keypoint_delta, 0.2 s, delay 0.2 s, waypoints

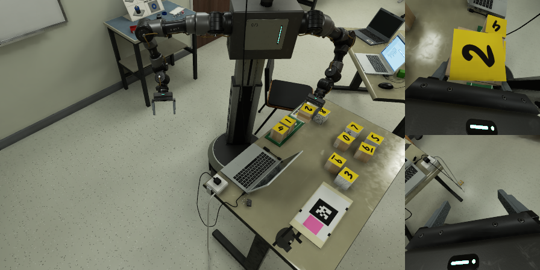R -230 1059 1148, 6 64 -76, -100 0 -8, 110. L 668 1126 1211, -50 70 -52, -72 0 69, 78. Base. Camera 1259, 0 74 67, 100 0 0

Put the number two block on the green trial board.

R500500500 L467559557507500489503500502
